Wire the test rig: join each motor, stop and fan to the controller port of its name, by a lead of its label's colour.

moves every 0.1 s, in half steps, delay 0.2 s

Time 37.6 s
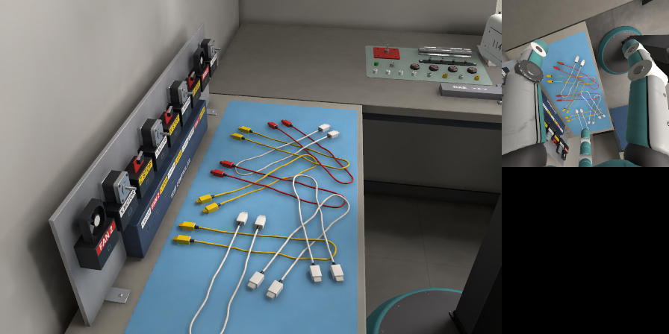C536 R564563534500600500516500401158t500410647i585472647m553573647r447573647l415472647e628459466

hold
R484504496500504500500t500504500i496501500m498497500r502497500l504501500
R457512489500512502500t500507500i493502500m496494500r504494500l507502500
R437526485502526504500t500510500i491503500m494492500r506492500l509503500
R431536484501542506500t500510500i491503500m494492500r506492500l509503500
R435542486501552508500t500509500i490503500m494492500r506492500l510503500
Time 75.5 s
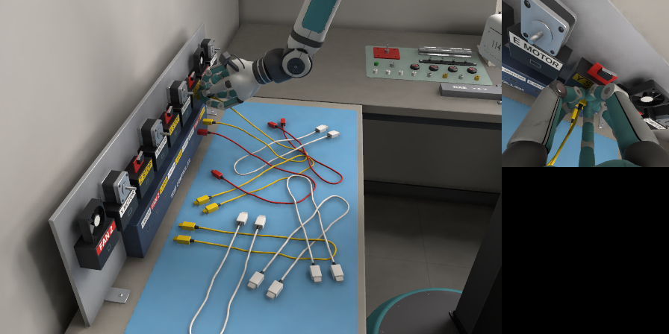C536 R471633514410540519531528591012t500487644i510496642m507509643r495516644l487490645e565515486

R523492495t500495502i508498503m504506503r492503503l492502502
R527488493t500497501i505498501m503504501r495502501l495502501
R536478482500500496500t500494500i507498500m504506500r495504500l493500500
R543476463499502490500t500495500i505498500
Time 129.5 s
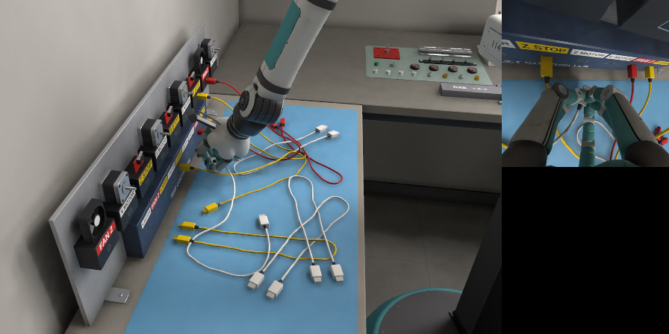C536 R475659482452578541580520556008t500491643i506499641m506509643r497515644l489489644e556522455

R504482500509484505500
R506468501517470510500
R508470501517466512500
R506476503515464514500
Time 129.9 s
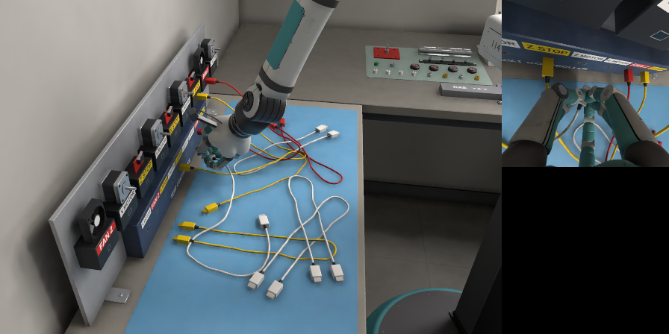C536 R475657482447575541575518563008t500491643i506499641m506509643r497515644l489489644e556521455

R502486502508464515500
R496496504502464516500
R492506503496466516500
R483518504494472513500
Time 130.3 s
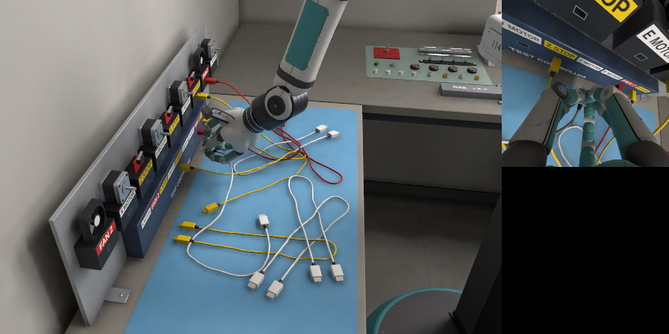C536 R475652482429564529551519584008t500491643i506499641m506509643r497515644l489489644e557518461

R477524505495480511500
R483516504497488506500
hold
hold
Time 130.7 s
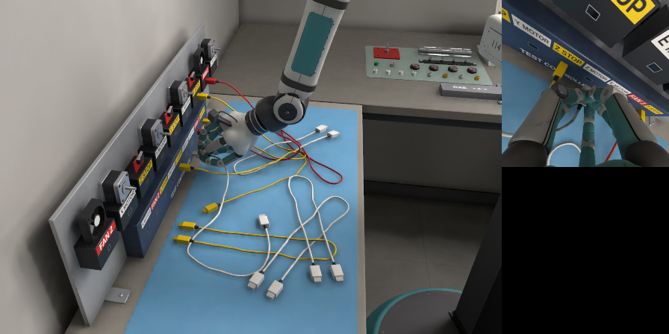C536 R471656483421559516537526589008t500491643i506499641m506509643r497515644l489489644e557523466

R502498500
R500498500
R494498501
R488496501
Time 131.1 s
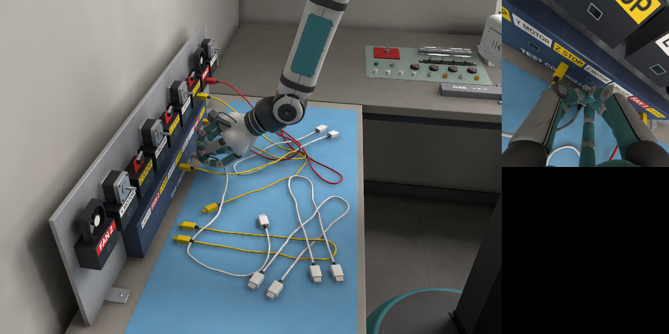C536 R470657482421559515536526590008t500491643i506499641m506509643r497515644l489489644e556524467

R490498501498500500500
R492498501
R494498503
R494498501
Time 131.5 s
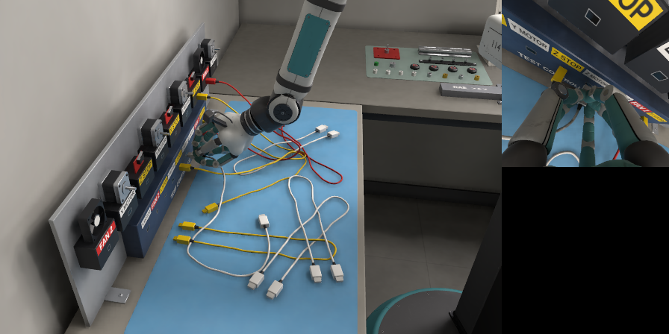C536 R468657483421559514536526590008t500491643i506499641m506509643r497515644l489489644e556525467

R494498501
R492498501
Rl523517481
hold
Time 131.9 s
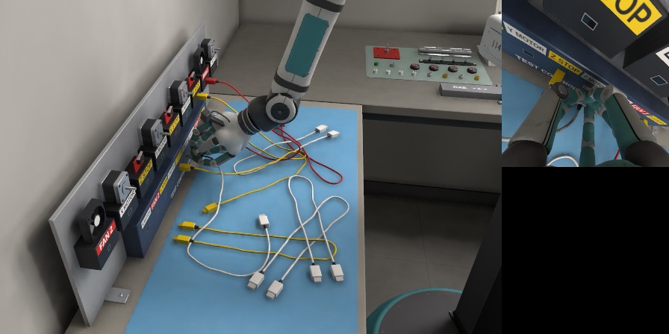C536 R467656483421559514536526590008t500491643i506499641m506509643r497515644l489489644e556526467

hold
R494498501
Rt500518487i476507479m483476476r513470476l527519476
R492500503t500519486i475507478m482475475r514470475l528519475
R490500503
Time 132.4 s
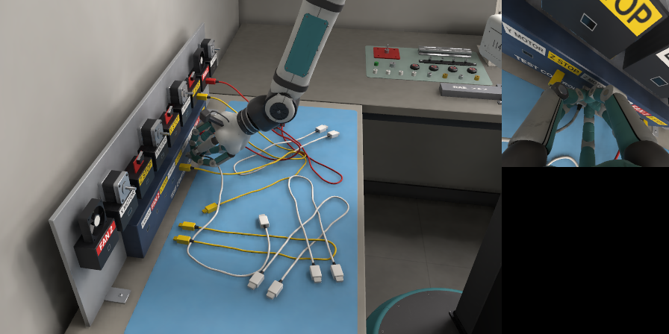C536 R466656483421560514536526590008t500491643i506499641m506509643r497515644l489489644e556526467

R488498503r514470474
R488498503
hold
R490496503
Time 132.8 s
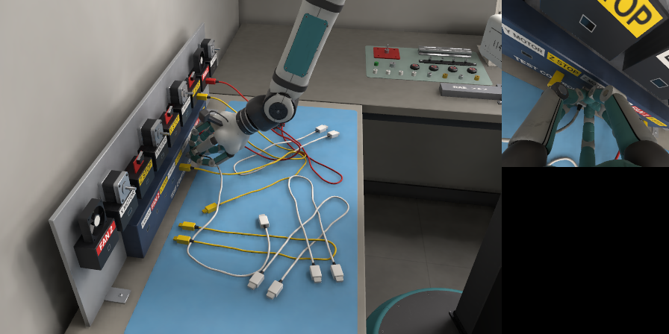C536 R466656483421560514536526590008t500491643i505499641m506509643r497515644l489489644e556526467

hold
R490498503
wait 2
R494498501t500514490i482505485m486479481r510474481l523517481
R496498502t500511493i486504489m488483486r508478486l518515486
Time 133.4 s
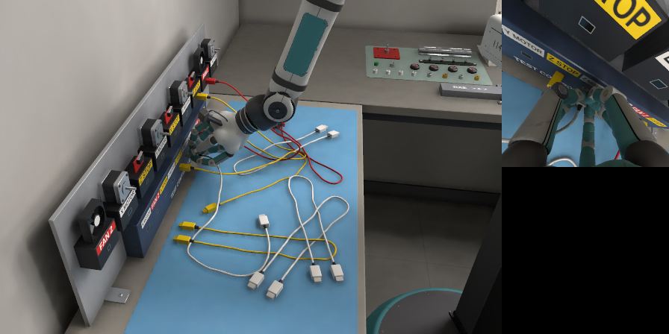C536 R466656483421560514536526590007t500491643i505500641m506509643r497515644l489489644e556526467

R498498502t500508495i489502492m490486489r505481489l515514489
R498498502502500504500t500506496i491502494m492488491r504483491l512513491
R500498500503500512500t500505497i493501495m493490493r503484492l511512492
R500498500502500520500t500504498i494501496m494491494r502486493l510511493
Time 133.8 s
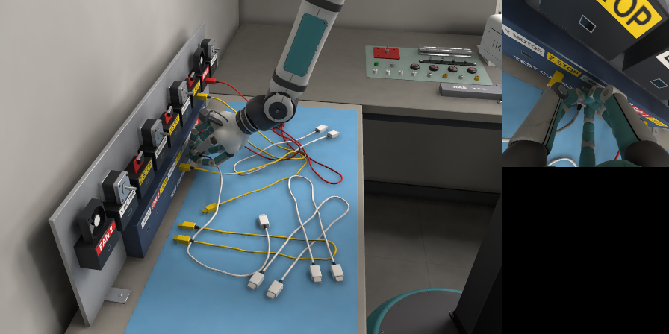C536 R466656483421560514536526590008t500491643i506499641m506509643r497516644l488489644e556526467

R500498500503500525500t500504498i494501497r502486494l509511494
R502498502503500525500t500504498i495501497m495492495r502487494l509510494
R506498501503500523500t500499499i501499499m498497497r499492496l504508496
R506496501504500521500t500489502i512496503m505507501r492501500l493504500
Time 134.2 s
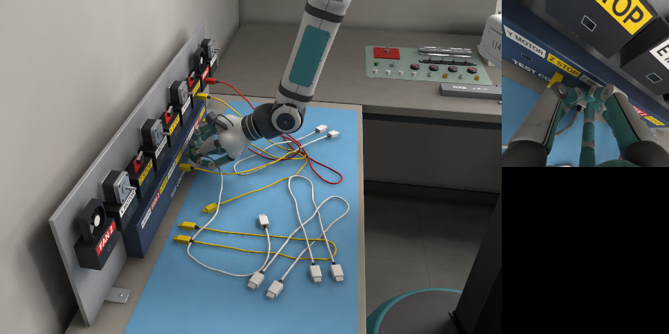C536 R466656483414548515532529590009t500490644i507498642m507509644r497516645l488489645e555530467

R506496501503500512500t500482503i519494505m510514503r488507502l486502502
Ri518494504m510514503r489509502l486502502
R506500501500500504500t500491501r490507501l488501501
R512506499501500506500r494503500l494501500
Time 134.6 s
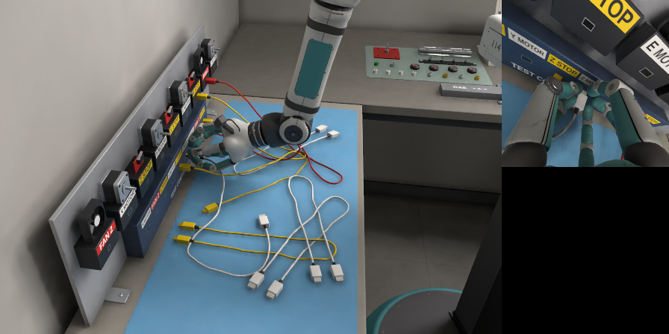C536 R467655483409537516529530591030t500476646i520494645m513517646r489521646l478490646e555535468

R516510498503498510500r498500500l498500500
R518510498504498515500t500502500i499501500m498498500l501500500
R516512498504498517500t500505500i496502500m497496500r503497500l504501500
R514510498504496517500m497496500r503497500l504501500
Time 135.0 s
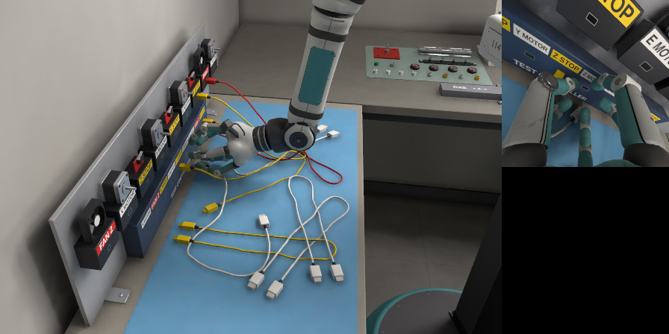C536 R469657483407532516526531591044t500471646i527491646m518524647r482525646l471491646e554538468

R510508499505496513500t500504500i496501500m497496500r503496500l504501500
R508506501503498508500r502496500l504502500
Rm498498499r501499500l501501500
Rt500505498i494502498m496494497r503495498l506502498
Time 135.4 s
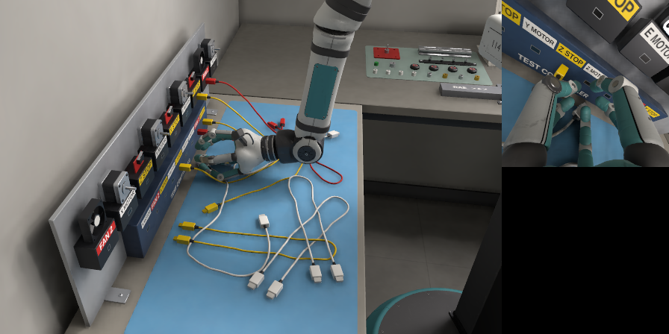C536 R471659482404522515521530593033t500476647i523493646m514520647r485521646l475491646e554545469

Rt500501500i499500500m500500499r501498500l501501500
Rt500499501m501501501
Rt500498501
R502496500498504498500t500496500i504499501m503504501r498503501l496500501
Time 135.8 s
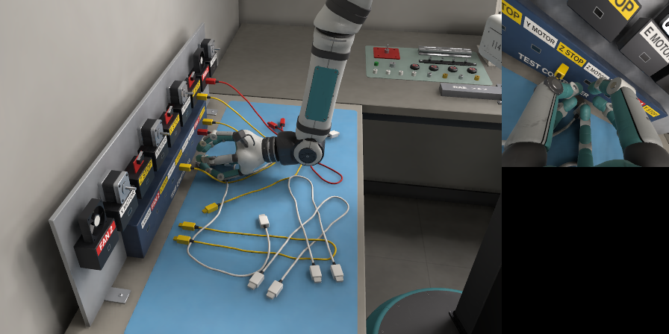C536 R471659482403521515521530593027t500479646i520493646m512517645r487518646l479493646e554547469

R506492499495512487500t500493500i507498500m504506500r496506500l491498501
R508488499493518477500t500491500i509497500m506508500r495508500l488497501
R508484501491520473500m504506500r496506500l488497500
R506486501491520473500l495498500
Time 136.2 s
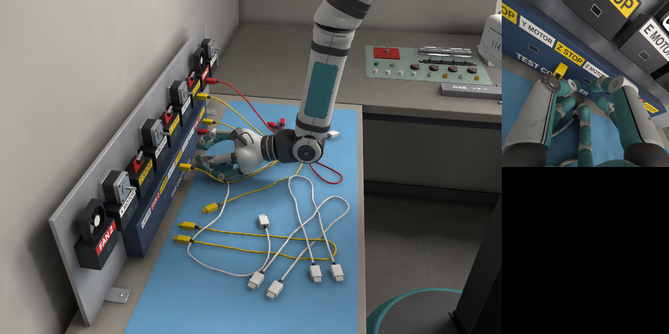C536 R472659482406528520528531591038t500473647i525492646m516522646r484522646l474492647e554544467

R504488500491520475500l499499500
R500490500491520475500l502500500
R496492504491520473500
R492494503491522473500l502501500
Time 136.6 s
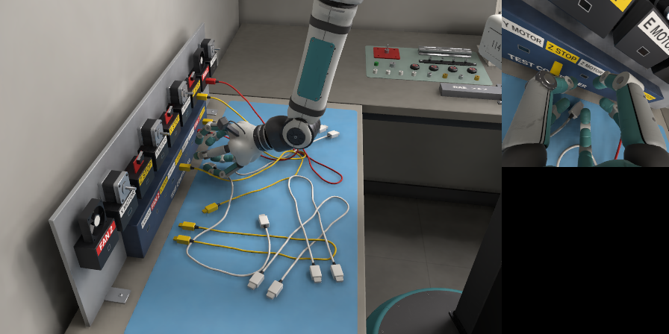C536 R473657483417547530547530583048t500468647i531490646m519526647r481526647l467489647e554531462

R489494505491522473500
R490494503491516477500l501500500
R494496499493508487500
hold
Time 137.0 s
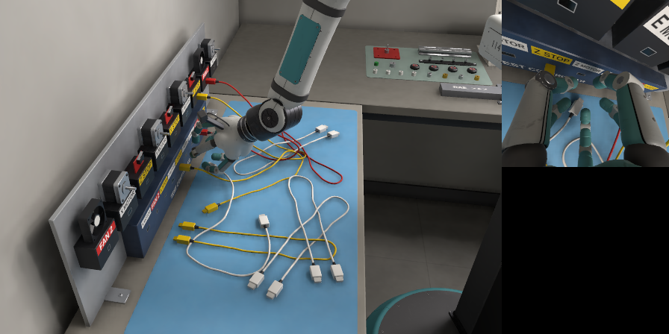C536 R471656484435565538565524572049t500468647i531490646m519526647r481526647l469490647e556523457

hold
R506502505498506496500
R509506509495512491500
R511508509491514489500
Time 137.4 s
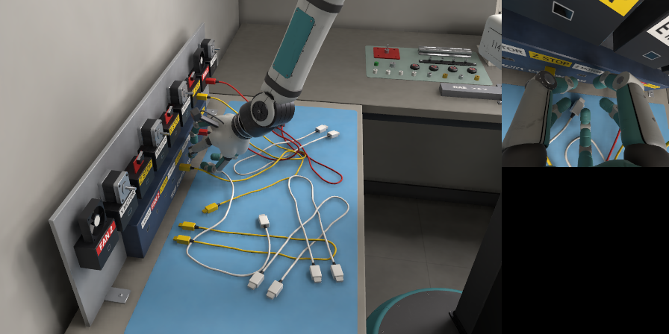C536 R471657483437567538567523570049t500468647i531490646m519526647r481526647l469490647e556523457

R511510509491512489500
R507514505495508493500
R504520502
R502522500
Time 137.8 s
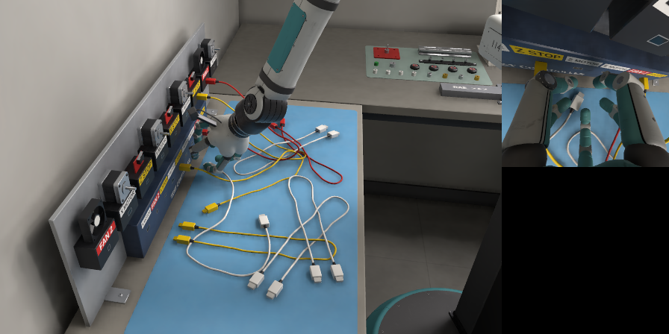C536 R473660485446574540575521562049t500468647i531490646m519526647r481526647l469490647e556524458

R502518500
hold
R504502500
hold
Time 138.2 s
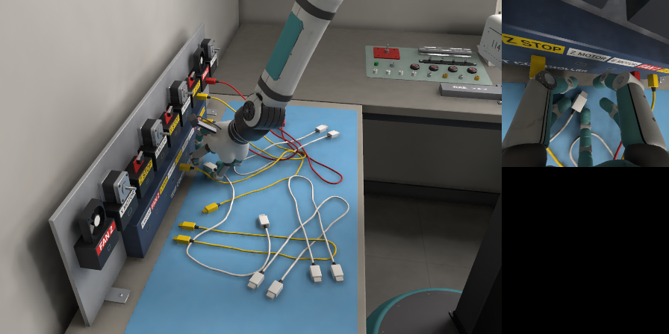C536 R473664485447574540576521562048t500468647i531490646m519526647r482526646l470489646e555527457

hold
R502502500504500502500r498501501l498501500
R504502500505502507500
R504502500507502509500
R504502500505502509500t500502500i499500500m499498500r499499501l499502501
R504504500504500504500t500505500i496502500m497496500r501496501l503502501
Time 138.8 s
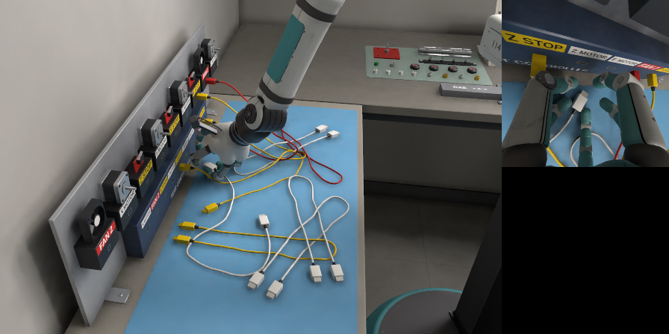C536 R473664485445572542575522562048t500468647i531490646m519526647r483526646l471489646e554528456

R504506500t500508500i492503500m495493500r503493500l507503500
R504506498t500510500i490503500m494491500r504492500l509504500
R504506498t500511500i489503500m493490500r505491500l510505500
R506504499t500510500i489503500m494491500r498500500l498501500
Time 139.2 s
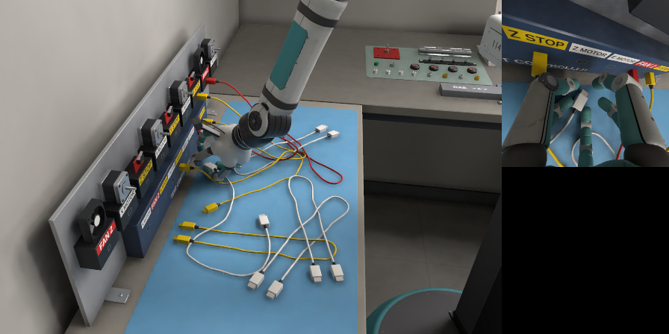C536 R474664485443570544575522562036t500474647i526492647m516522647r486522646l476491646e554529456

Rt500506497i492503496m495492496r504491496l508505496
R504504500t500513492i481506488m488484488r511480488l520510488
R506504499t500519488i474509481m484478480r517471481l530514481
Rt500517489i477508483m485480482r515471480l528515480
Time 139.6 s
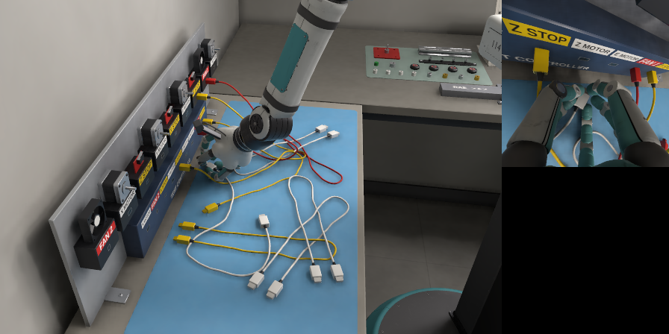C536 R474665484443570544575522562019t500485646i515495646m509512646r490519646l480490646e554529455

R502498500r512474481l525517481
Ri481506485r511474480
hold
R500496500
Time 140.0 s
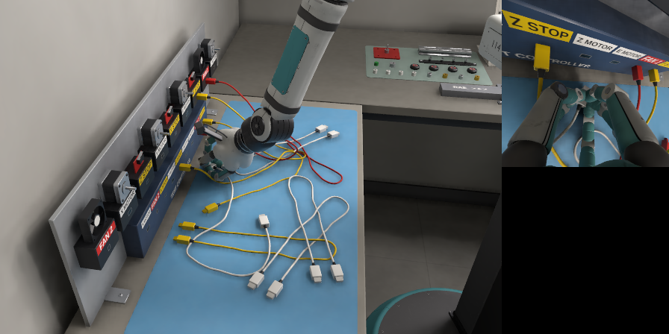C536 R475666484443569544575522562007t500491642i507498641m506508643r497515644l488488644e554530455

R502492500
R502482502
R502474502
R502470502
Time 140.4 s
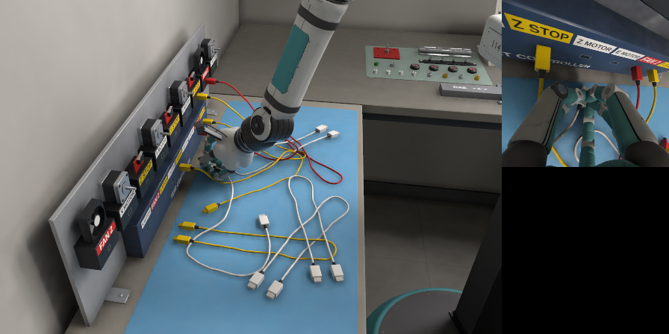C536 R475665484443570544575522562007t500491642i507498641m506508643r497515644l489488644e554529455

R502472500
R502482500
R502492500
hold
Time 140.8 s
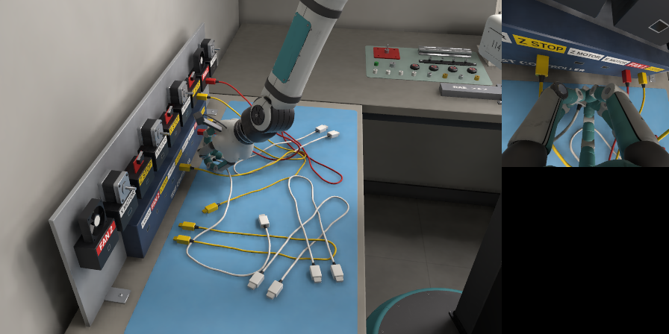C536 R475659484443569544575522562007t500491642i507498641m506508643r497515644l489488644e555524455

hold
hold
R504482502507486505500
R504466500513472510500
R506464501513464514500
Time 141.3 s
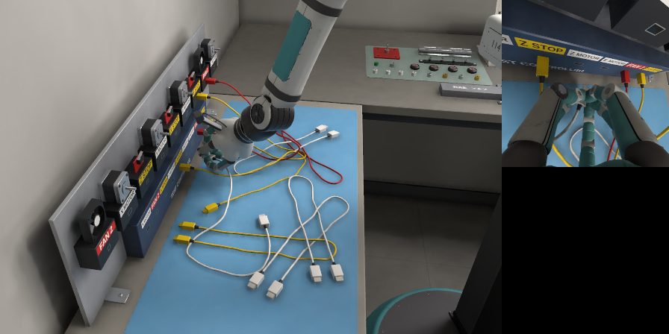C536 R475658484441568543572522566007t500491642i507498641m506508643r497515644l489488644e556523456

R506472501510460515500
R500492498504456517500
R490508497498456518500
R482522498496468516500
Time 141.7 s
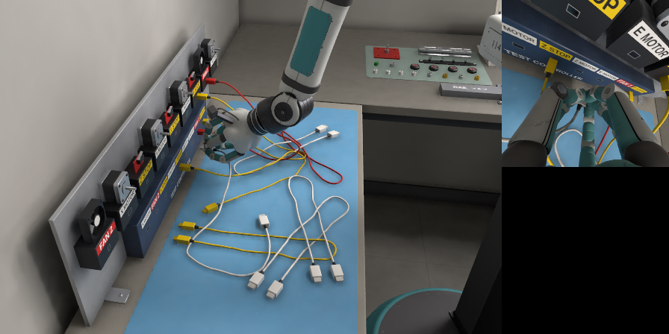C536 R475652483425559531552522583007t500491642i507498641m506508643r497515644l489488644e557519460

R478524501497482510500
R484516500
R496504502500496502500
hold
